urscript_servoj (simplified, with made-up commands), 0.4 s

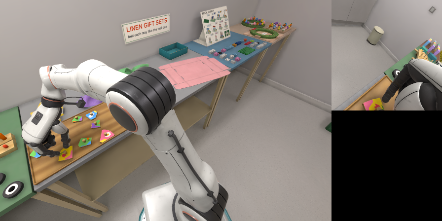R joints -38 25 85 14 92 -133, 409 460 57, -3 5 -100, -66 75 6, 7, tips 21 46 177, 22 86 178, 9 62 105, -14 57 94, -30 56 84. Torso joints 357. Base. Camera 17 133 583, 64 -21 -74, -31 -95 0
servoj([-0.6639, 0.4366, 1.4766, 0.2501, 1.6042, -2.3265])
rq_move(242)
set_thumb([0.021, 0.046, 0.177])
set_index([0.022, 0.086, 0.178])
set_middle([0.009, 0.062, 0.105])
set_ring([-0.014, 0.057, 0.094])
set_little([-0.030, 0.056, 0.084])
set_torso([0.357])
set_base([0.000, 0.000, 0.0000])

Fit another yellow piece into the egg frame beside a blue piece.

servoj([-0.6630, 0.4401, 1.4838, 0.2557, 1.5943, -2.3304])
set_thumb([0.022, 0.046, 0.177])
set_base([0.000, 0.000, 0.0001])
